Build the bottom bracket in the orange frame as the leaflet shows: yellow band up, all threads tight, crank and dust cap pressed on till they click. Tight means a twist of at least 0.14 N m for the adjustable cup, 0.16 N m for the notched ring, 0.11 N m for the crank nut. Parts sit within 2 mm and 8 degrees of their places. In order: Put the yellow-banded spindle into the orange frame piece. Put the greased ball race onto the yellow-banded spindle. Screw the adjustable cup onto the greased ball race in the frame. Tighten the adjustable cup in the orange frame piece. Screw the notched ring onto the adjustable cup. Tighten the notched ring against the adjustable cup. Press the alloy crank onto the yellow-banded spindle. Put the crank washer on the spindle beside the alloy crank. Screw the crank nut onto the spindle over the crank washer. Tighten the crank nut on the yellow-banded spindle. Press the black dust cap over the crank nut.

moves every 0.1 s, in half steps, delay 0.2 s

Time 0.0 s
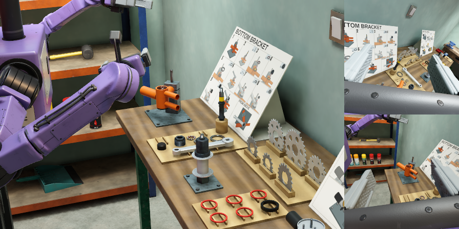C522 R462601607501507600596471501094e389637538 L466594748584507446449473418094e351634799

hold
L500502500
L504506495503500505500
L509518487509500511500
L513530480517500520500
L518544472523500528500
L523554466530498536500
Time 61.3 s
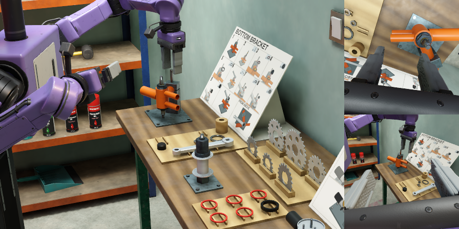C522 R446601584526507596593471477094e358637535 L491639697500600500443499582057e443593766

L579568423499412498500e552550410
L575578428499412498500
L572584430501412497500
L568592435501412497500
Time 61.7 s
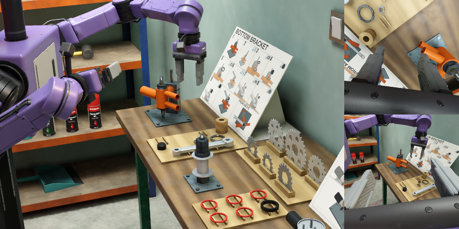C522 R446601584526507596593471477094e358637535 L506649682499600500407499537057e455600746

L563596439500414496500
L555594448498420497500
L544588458498428497500
L532570472499444498500
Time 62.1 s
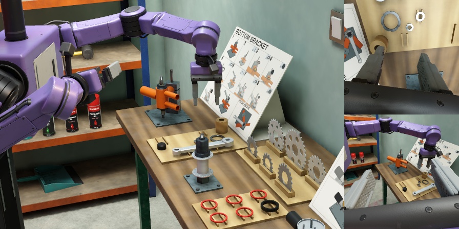C522 R446601584526507596593471477094e358637535 L516662672499600501400499492057e459608733

L521550482501462497500
L512528492501480497500
L505514497
hold
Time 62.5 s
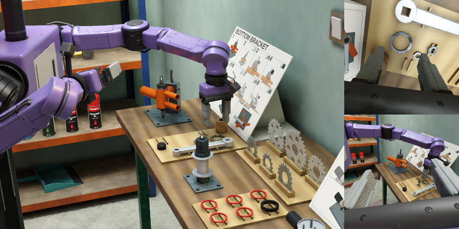C522 R447601584526507596593471477094e358637535 L523674667499600500410499457057e460616722

hold
hold
L500508500
L500518500
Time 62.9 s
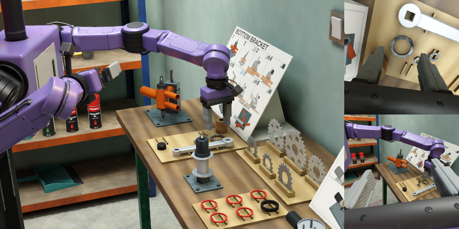C522 R446601584526507596593471477094e358637535 L523676666500600500411500454057e460617722

L500532500
L498542501
L500544500
L498542501
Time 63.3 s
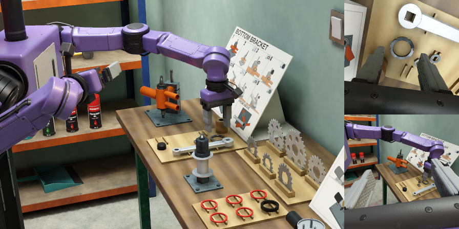C522 R446601584526507596593471477094e358637535 L523679666500600500411500454057e460619721

L500530500
L500520500
hold
hold
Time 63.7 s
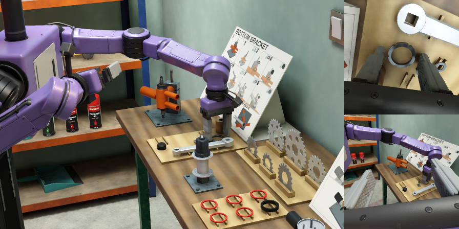C522 R446601584526507596593471477094e358637535 L523686666500600500411500454057e460621721

hold
L500500500500498500460
L500498500498498501460
L500498500498500501460
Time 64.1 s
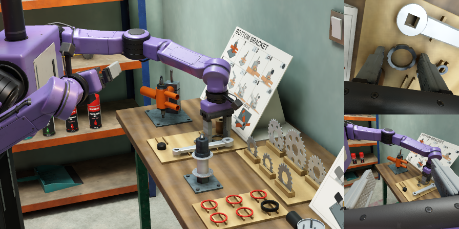C522 R446601584526507596593471477094e358637535 L523687666500600500411500454057e460622721

L500498500500500500490
L500500500500500500490
L500500500500500500490
hold
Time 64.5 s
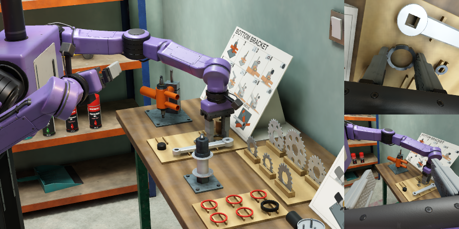C522 R446601584526507596593471477094e358637535 L523687666500600500411500453046e460622721

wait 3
L498490501500498500500
L497476502500492500500
L494448506500478500500
L490422511500462500500
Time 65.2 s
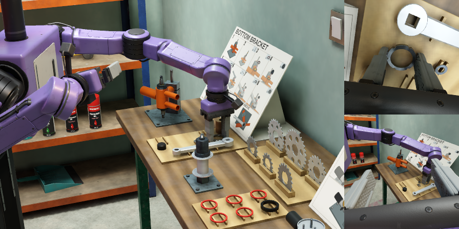C522 R446601584526507596593471477094e358637535 L523685666500600500412500452046e460621721

L483396518500442500500
L473382524501428502500
L462378536501420502500
L451382546501416502500
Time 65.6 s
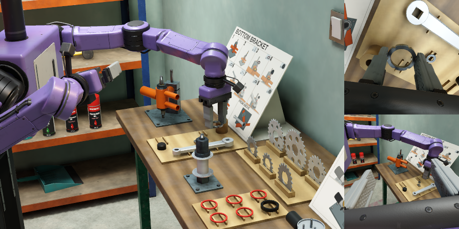C522 R447601584526507596593471477094e358637535 L521673668501600499426500433046e460616725

L441392557501416502500
L432400565499414503500e477464591
L423410573499414503500
L417420579501414502500
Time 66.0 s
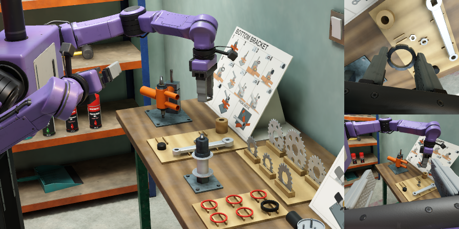C522 R446601584526507596593471477094e358637535 L513653675501600500466500406046e459606737

L411434583501414502500
L408448587501414502500
L405468589499414503500
L407490588500416504500
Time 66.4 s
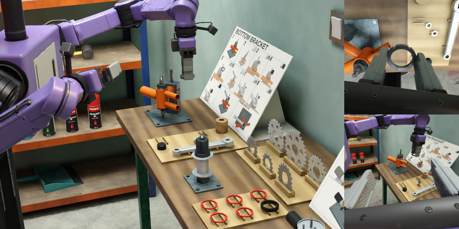C522 R446601584526507596593471477094e358637535 L499640689501600499516499401046e453602754

L417522579500422504500
L432548565502432503500
L454566544502450503500
L473570524501466502500
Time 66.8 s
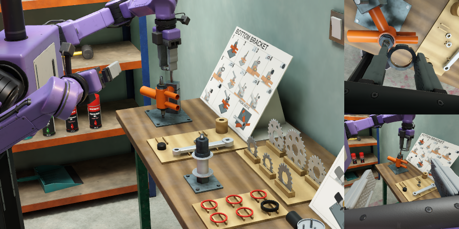C522 R446601584526507596593471477094e358637535 L485639703501600499560499420046e443605771

L488560510
L493542504
L498522501
hold
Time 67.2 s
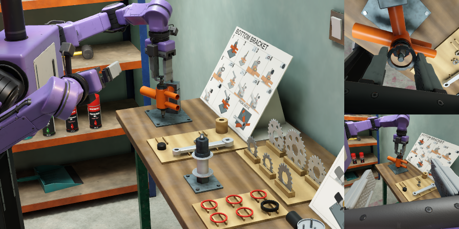C522 R446601584526507596593471477094e358637535 L480650707500600500574500433046e438611778

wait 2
L500502500
L501504502
L499508503
L499512503e498512504
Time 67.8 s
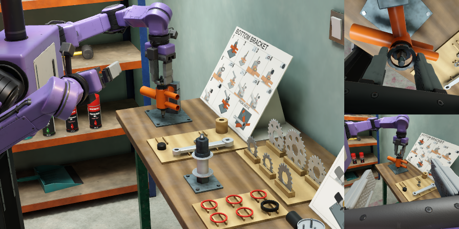C522 R446601584526507596593471477094e358637535 L480652707500600500574500433046e438612778

L501514502e499516503
L501512502500492500500e502512499
L500508500500452500500
L498506501500404500500
